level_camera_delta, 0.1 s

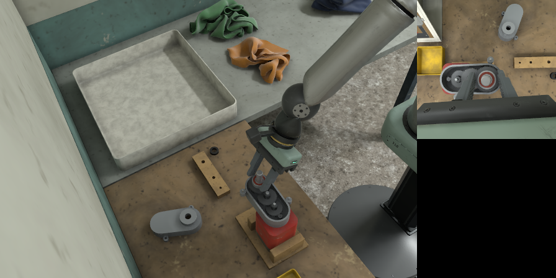R 49 799 493, -39 89 -24, -53 0 85, 41. Camera 987, -7 79 61, 100 9 0

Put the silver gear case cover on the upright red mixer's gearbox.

R500493500
